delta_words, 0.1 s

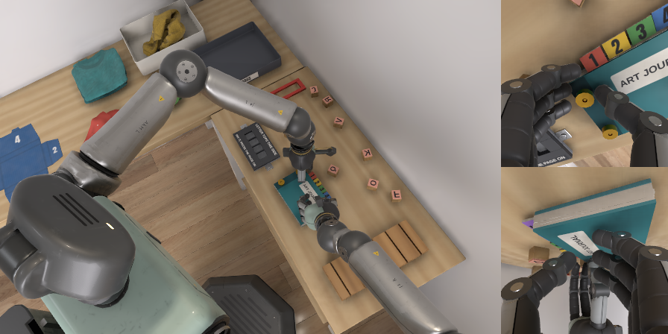R 31 1038 403, -13 74 66, -98 1 -21, 16, tips 0 -18 145, 23 17 146, 0 16 146, -23 16 147. L 3 1051 518, 0 100 1, -11 1 -99, 23, tips 0 20 144, 23 -13 145, 0 -21 147, -23 -21 147. Base. Camera 1892, -14 88 45, 99 15 0

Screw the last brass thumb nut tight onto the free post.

R right 1 down 8 near 2 tipaway 0t500500500i500504502m500500500r500500500 L right 1 tipaway 0 open 6t500504501i500492502m500500500r500499500 B500500500
